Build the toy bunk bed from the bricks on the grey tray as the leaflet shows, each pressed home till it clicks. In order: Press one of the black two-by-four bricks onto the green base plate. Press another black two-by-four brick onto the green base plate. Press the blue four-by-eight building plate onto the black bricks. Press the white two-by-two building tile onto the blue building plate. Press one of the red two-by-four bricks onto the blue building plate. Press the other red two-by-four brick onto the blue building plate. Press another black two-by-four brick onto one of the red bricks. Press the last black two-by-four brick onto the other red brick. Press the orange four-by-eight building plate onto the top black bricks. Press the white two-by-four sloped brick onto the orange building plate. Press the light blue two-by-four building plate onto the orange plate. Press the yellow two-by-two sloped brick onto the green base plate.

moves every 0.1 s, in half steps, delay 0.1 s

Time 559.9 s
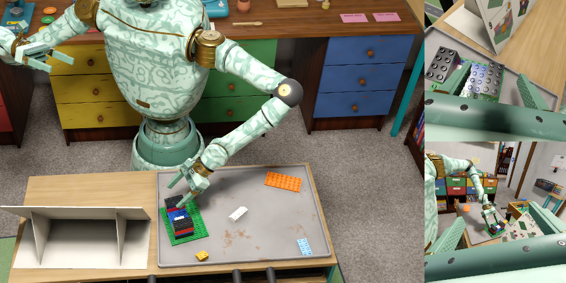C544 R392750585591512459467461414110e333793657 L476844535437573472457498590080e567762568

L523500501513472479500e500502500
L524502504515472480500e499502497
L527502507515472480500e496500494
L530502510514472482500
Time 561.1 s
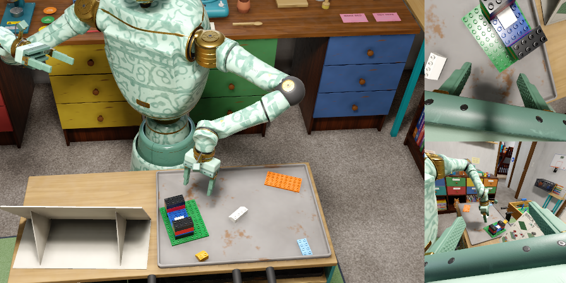C544 R392750585591512460467461414110e334793657 L498843544489597480410499544080e570761572

L553504524519466494500
L553504524518468495500
L556504527516468495500
L558504528514466496500
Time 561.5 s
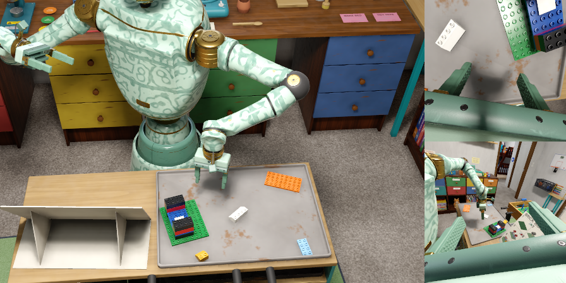C544 R392750585591512460467461414110e334793657 L510843549497600492402499521080e575760579

L560506528513466498500e527502557
L560508528513466500500e525504559
L558508528511464499500e526502561
L560508528507464498500e524500567
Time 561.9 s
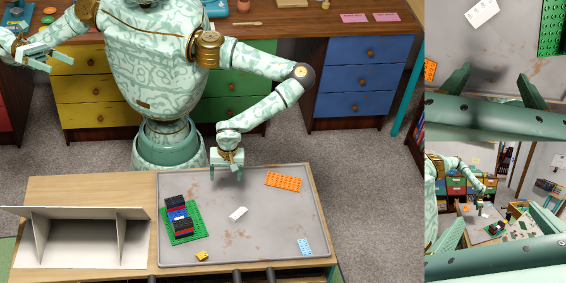C544 R392750585591512460467461414110e333793657 L523844556499600501400499494080e581761592

L560508528504464499500
L560510528504464499500
L561510526503462499500
L558512523500464500500
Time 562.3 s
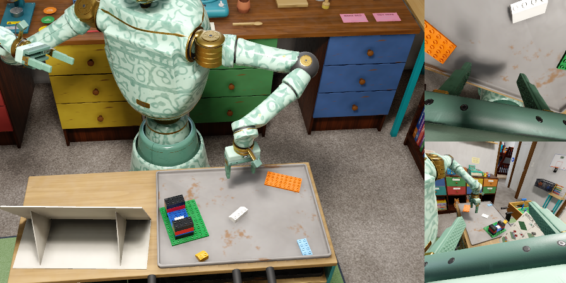C544 R392750585591512460467461414110e334793657 L536845562498600504406500466080e585760607

L555514524498464499500e505496567
L553514524497464497500e503498566
L551514519496464494500e500500557
L547514517496464494500e498502552
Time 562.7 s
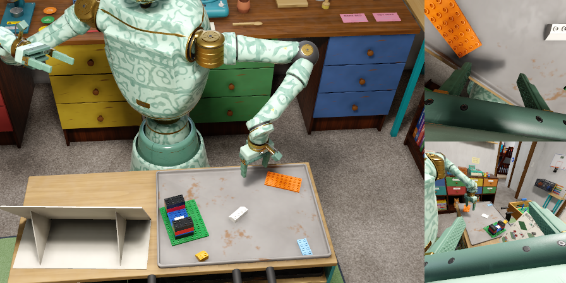C544 R392750585591512460467461414110e334793657 L547848568499600501419500442080e586760619

L543516516494464494500
L539518515494466492500
L534518511495466490500
L531520508493466489500e497506528
